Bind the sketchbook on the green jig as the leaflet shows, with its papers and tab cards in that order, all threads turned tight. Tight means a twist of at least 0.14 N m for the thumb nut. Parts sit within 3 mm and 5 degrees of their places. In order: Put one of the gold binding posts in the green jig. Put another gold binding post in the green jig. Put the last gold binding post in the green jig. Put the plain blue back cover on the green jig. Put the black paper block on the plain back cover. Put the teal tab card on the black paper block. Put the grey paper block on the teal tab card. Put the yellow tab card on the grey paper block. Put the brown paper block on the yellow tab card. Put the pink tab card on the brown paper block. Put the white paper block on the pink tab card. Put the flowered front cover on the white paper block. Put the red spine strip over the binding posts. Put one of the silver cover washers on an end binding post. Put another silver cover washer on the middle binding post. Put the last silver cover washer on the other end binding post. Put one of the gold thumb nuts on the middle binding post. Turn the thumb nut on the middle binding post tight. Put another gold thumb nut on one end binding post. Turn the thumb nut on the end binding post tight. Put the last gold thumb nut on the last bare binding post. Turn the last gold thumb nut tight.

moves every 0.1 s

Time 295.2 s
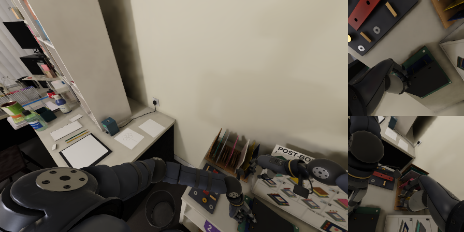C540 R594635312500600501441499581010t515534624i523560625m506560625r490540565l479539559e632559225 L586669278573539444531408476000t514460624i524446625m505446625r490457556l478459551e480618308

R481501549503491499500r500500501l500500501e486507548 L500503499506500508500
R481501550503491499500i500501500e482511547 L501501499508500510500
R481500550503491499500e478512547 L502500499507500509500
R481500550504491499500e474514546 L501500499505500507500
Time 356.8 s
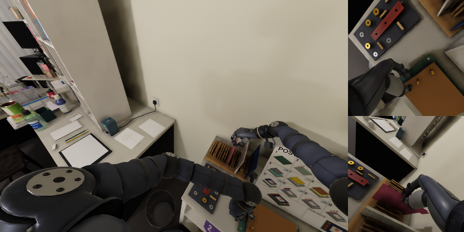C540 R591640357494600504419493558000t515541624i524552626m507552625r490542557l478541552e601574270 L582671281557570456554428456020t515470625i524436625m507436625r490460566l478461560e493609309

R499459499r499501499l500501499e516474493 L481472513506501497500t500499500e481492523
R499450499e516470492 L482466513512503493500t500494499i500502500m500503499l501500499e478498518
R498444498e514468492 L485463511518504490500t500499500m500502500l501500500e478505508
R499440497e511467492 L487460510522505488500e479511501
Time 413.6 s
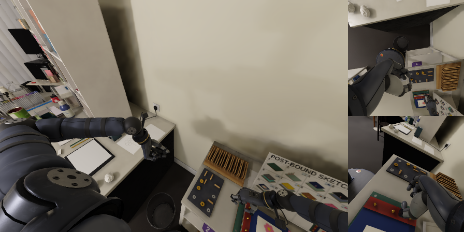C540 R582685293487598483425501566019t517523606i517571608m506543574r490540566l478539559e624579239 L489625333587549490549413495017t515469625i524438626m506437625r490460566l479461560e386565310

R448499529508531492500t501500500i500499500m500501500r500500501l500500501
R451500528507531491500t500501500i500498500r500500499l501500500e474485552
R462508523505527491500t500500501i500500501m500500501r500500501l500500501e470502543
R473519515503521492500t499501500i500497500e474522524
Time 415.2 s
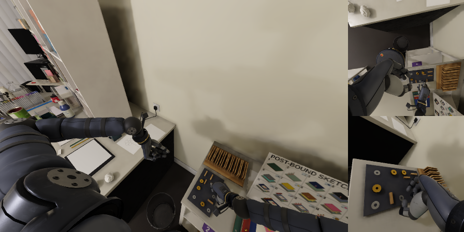C540 R558694308500600500474500597014t517526606i517568608m506543574r490540566l479539559e613593248 L489625333587549490548413495017t515469625i524438626m506437625r490460566l479461560e386565309

Re501521475
Re499521475
Re497522475
Re495522475
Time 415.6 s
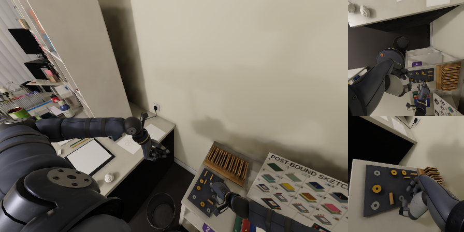C540 R558694308500600500474500597014t517526606i517568608m506543574r490540566l479539559e613602237 L489625333587549490548413495017t515469625i524438626m506437625r490460566l479461560e386565309

Re493522475
Re490522476
Re488522477
Re486522477
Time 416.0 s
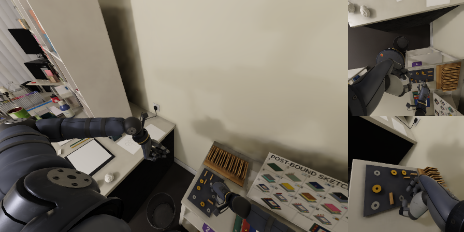C540 R558694308499600500474500597014t517526606i517568608m506543574r490540566l479539559e609611227 L489625333587549490548413495017t515469625i524438626m506437625r490460566l479461560e386565309

Re483522478
Re480522479
Re478522480
R500500501e475522481
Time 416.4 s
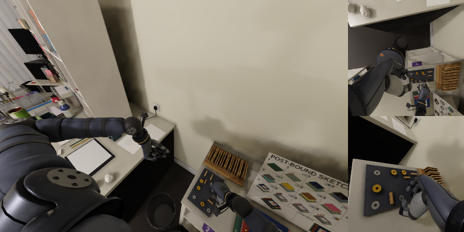C540 R558694307499600500474500597014t517526606i517568608m506543574r490540566l479539559e601620217 L489625333587549490548413495017t515469625i524438626m506437625r490460566l479461560e386565309

R500499501e472521482
Re469520483
Re466519485
R500500500500501499500e463517487
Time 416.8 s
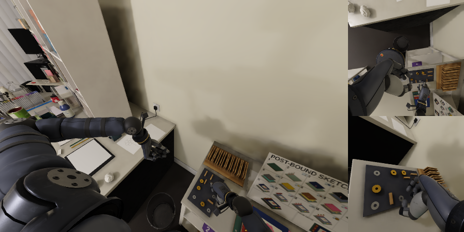C540 R558694308499600500474500596014t517526606i517568608m506543574r490540566l479539559e587629210 L489625333587549490548413495017t515469625i524438626m506437625r490460566l479461560e386565309

Re461516490
R500500500e468512493
Re483506497
R501500500
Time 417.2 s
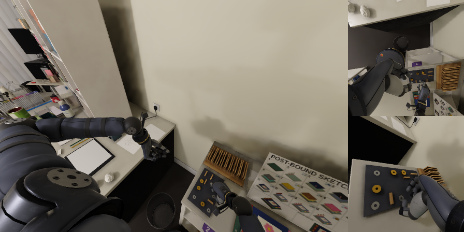C540 R558694307500600500475500597014t517526606i517568608m506543574r490540566l479539559e575634207 L489625333587549490548413495017t515469625i524438626m506437625r490460566l479461560e386565309

hold
hold
R500506500
R500513500
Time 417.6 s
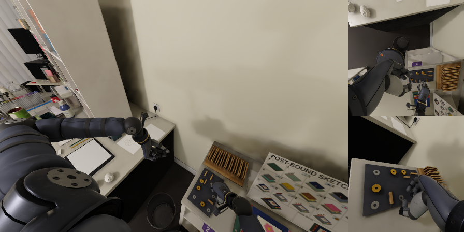C540 R558695307500600500475500597014t517526606i517568608m506543574r490540566l479539559e575634207 L489625333587549490548413495017t515469625i524438626m506437625r490460566l479461560e386565309

R499515500
R499513500
R500508500
hold
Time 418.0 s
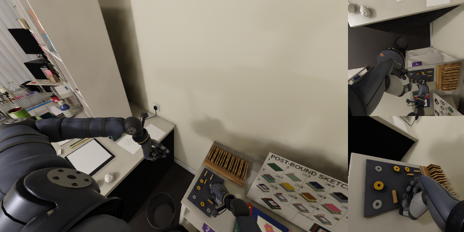C540 R558701308500600500475500597014t517526606i517567608m506543574r490540566l479539559e574634208 L489625333587549490548413495017t515469625i524438626m506437625r490460566l479461560e386565309

Ri500501500
Rt501504500i500496500
Rt501505500
Ri501495500
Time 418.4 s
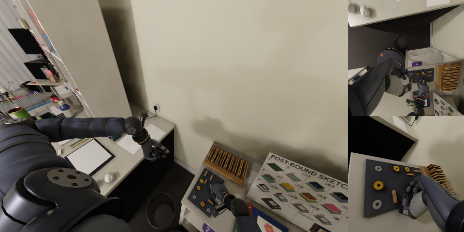C540 R558701308500600500475500597009t517530606i518565608m506543574r490540566l479539559e574634208 L489625333587549490548413495017t515469625i524438626m506437625r490460566l479461560e386565309

Ri500495500
Ri501495500
R500500499t500501500i500495500
Rt500502500i501495500
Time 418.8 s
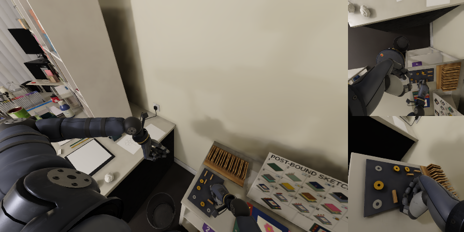C540 R558701307500600500475500597005t518532606i518560608m506543574r490540566l479539559e574634208 L489625333587549490548413495017t515469625i524438626m506437625r490460566l479461560e386565309

Rt500503500i501495500
Rt500500499i500499499
Rt500503498i500497498m500500498r500500498l500500499
Rm500500497r500500497l501500497
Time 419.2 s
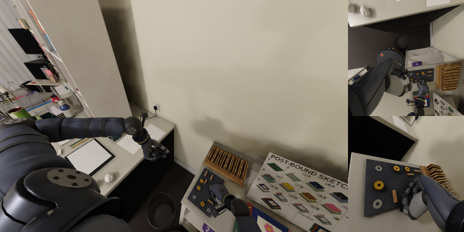C540 R558701307500600500475500597005t518532606i518559608m506543573r490540565l478539559e574634208 L489625333587549490548413495017t515469625i524438626m506437625r490460566l479461560e386565309

Rt501504498i501496498m500500497
Rt500504498m500500497r500500497
Rm500500497r500500497l500500498
Rm500500497l500500498
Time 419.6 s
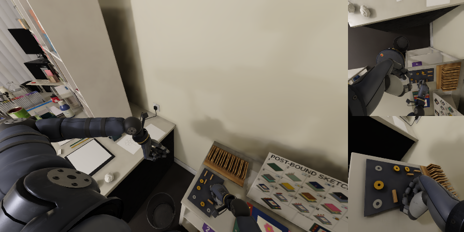C540 R558701307500600500475500597004t518532607i519560608m506543569r490540561l479539556e574634208 L489625333587549490548413495017t515469625i524438626m506437625r490460566l479461560e386565309

R500499500m500500497r500500497l500500498
R500494500m500500497l500501498
R500487500
R500478500m500501498r500501498l500501499
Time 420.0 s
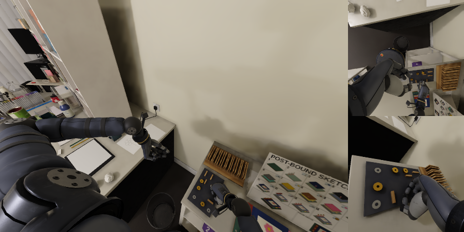C540 R558697307500600500475500597004t518532607i519560608m506544566r490540559l479540553e574634207 L489625333587549490548413495017t515469625i524438626m506437625r490460566l479461560e386565309

R502472500
R508472497
R517476494r499501499l500501499
R532486489
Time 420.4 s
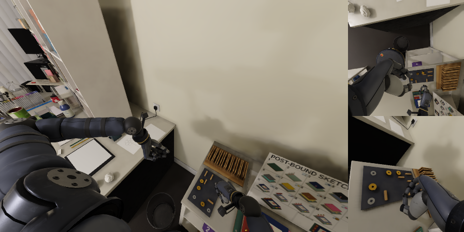C540 R562686306500600500475500597005t518532607i519560608m506545565r490541558l478541553e579633204 L489625333587549490548413495017t515469625i524438626m506437625r490460566l479461560e386565309

R546495484
R554500481
R555501481
R552501482
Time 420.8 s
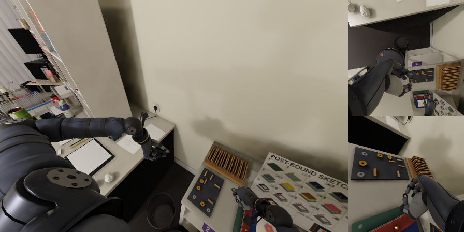C540 R586685297500600500474500597005t518532607i519560608m506545565r490542557l478541552e592626197 L489625333587549490548413495017t515469625i524438626m506437625r490460566l479461560e386565309

R545501484e520485488
R532501488
R519501493
R509500497
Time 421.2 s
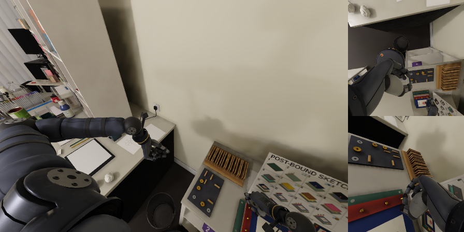C540 R599685293500600500475500597005t518532607i519560608m506545565r490542557l478541552e599621194 L489625333587549490548413495017t515469625i524438626m506437625r490460566l479461560e386565309

hold
hold
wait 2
R500503499
R500507498
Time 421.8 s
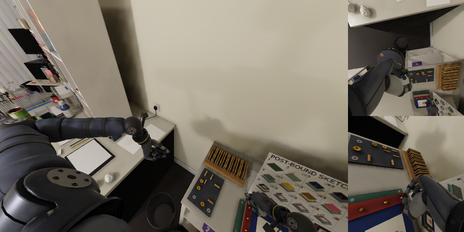C540 R599686293500600500475500597005t518532607i519560608m506545565r490542557l478541552e599621193 L489625333587549490548413495017t515469625i524438626m506437625r490460566l479461560e386565309

R500509499
R500508500
R500507500
R500506500
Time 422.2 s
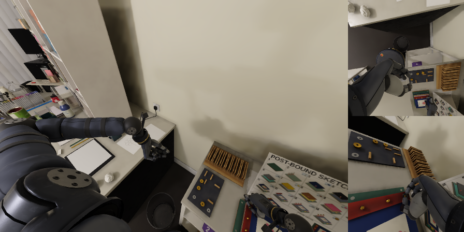C540 R599690293500600500475500597005t518532607i519560608m506545565r490542557l478541552e598621194 L489625333587549490548413495017t515469625i524438626m506437625r490460566l479461560e386565309

hold
hold
hold
Rt500502499i500498499
Rt499500500i500499500
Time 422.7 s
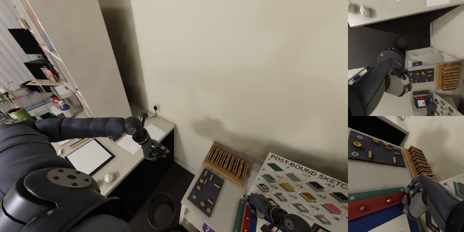C540 R599690293500600500475500597005t518532607i518560608m506545565r490542557l478541552e598621194 L489625333587549490548413495017t515469625i524438626m506437625r490460566l479461560e386565309

Rt500498500i500502500
Rt500497500i500503500
Rt500495501i499506500
Rt500497500i499505500m500499505r500500502l500499503
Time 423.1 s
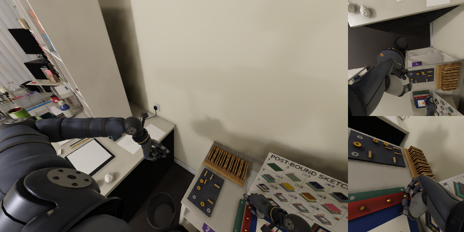C540 R599690293500600500475500597011t517528607i518564608m506544565r490542557l478541552e598621194 L489625333587549490548413495017t515469625i524438626m506437625r490460566l479461560e386565309

Rm500499507r500499506
R500501500m500499507l500500503
R500497500m500500505l501499504
R500489500r500500502
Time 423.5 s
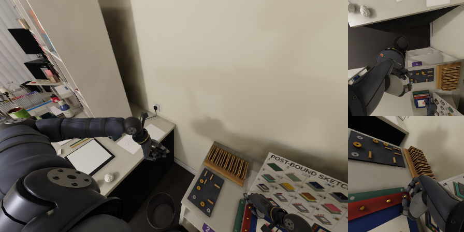C540 R599689293500600500475500597012t517528607i517566608m506543573r490541563l478540557e598621194 L489625333587549490548413495017t515469625i524438626m506437625r490460566l479461560e386565309

R490486502r500500502l501499503
R471488506r500500502
R454493509t500498500i500502500m500500501r500500502
R445497511
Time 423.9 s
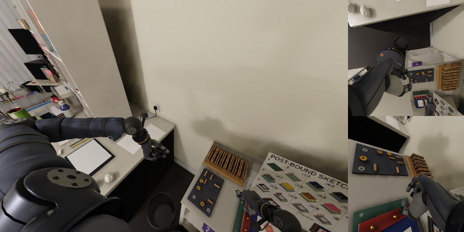C540 R588685295500600500475500597012t517527607i517566608m506543574r490541565l479539559e595624194 L489625333587549490549413495017t515469625i524438626m506437625r490460566l479461560e386565310

R440499512
R439500513
R439500513e459519512
R440500512
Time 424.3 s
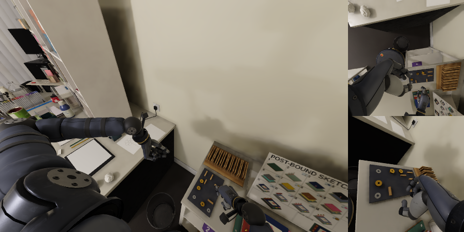C540 R561685300500600500475500597015t517526607i517568608m506543574r490541566l479539559e579632199 L489625333587549490549413495017t515469625i524438626m506437625r490460566l479461560e386565309

R440500512
R439499512e465509516
R446505511e481504518
R460516509e493502517
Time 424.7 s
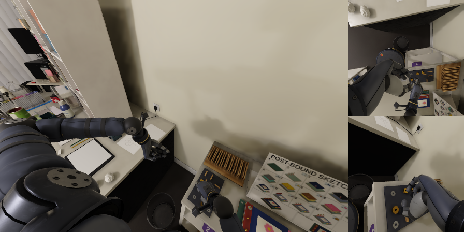C540 R534687306500600500475500597015t517526607i517568608m506543574r490541566l479539559e566636206 L489625333587549490548413495017t515469625i524438626m506437625r490460566l479461560e386565309

R476522505e495501510
R490520501
R499513500
R501506499
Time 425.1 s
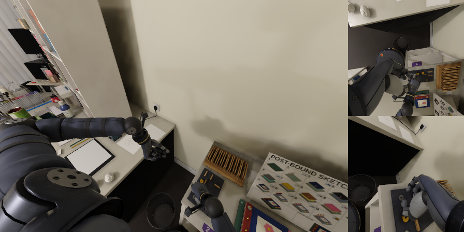C540 R530694307500600500475500597015t517526607i517568608m506543574r490541566l479539559e563637209 L489625333587549490548413495017t515469625i524438626m506437625r490460566l479461560e386565309

R500501500
hold
hold
R500507500
R500513500
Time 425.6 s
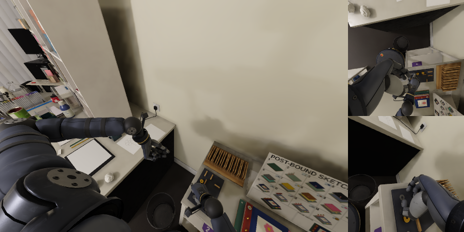C540 R529697307500600500475500597015t517526607i517568608m506543574r490541566l479539559e563637209 L489625333587549490548413495017t515469625i524438626m506437625r490460566l479461560e386565309

R500515500
R500513500501500500500
R500507500
hold
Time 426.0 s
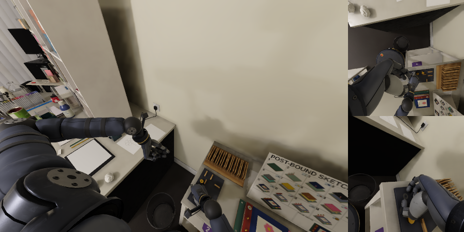C540 R529701307500600501475499597015t517526607i517568608m506543574r490541566l479539559e562637210 L489625333587549490548413495017t515469625i524438626m506437625r490460566l479461560e386565309

hold
Rt500505500i500495500
hold
Ri500495500
Rt500502500i501495500
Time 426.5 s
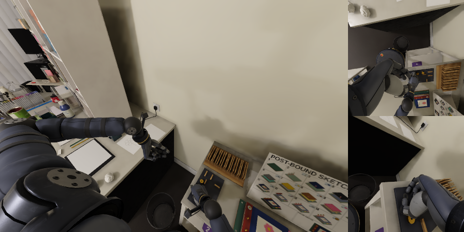C540 R529701307500600501475499597008t518530607i518564608m506543574r490541566l479539559e562637210 L489625333587549490548413495017t515469625i524438626m506437625r490460566l479461560e386565309

Ri501495500
Rt500502500i501495500
Rt500503500i500495500
Rt500500499i500499499
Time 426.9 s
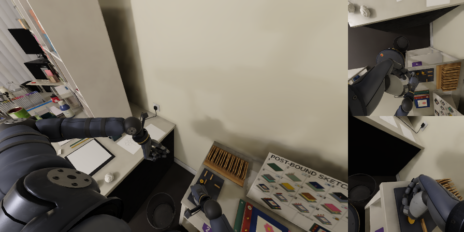C540 R529701307500600501475499597005t517531607i518559608m506543574r490541566l479539559e562637210 L489625333587549490548413495017t515469625i524438626m506437625r490460566l479461560e386565309

Rt500502498i500497498m500500498r500500499l500500499
Rt501503497i501496497m500500497r500500497l500500497
Rt501504498m500500497l501500497
Rt500504498i501495498m500500497r500500497
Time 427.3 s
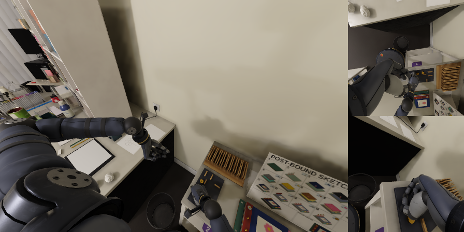C540 R529701307500600501475499597005t518532607i518560608m506543571r490541563l479539556e562637210 L489625333587549490548413495017t515469625i524438626m506437625r490460566l479461560e386565309

Rm500500497r500500497l501501498
Rm500500497l500500498
Rm500500497r500500497l500500498
R500496500m500500497r500501497l500500498
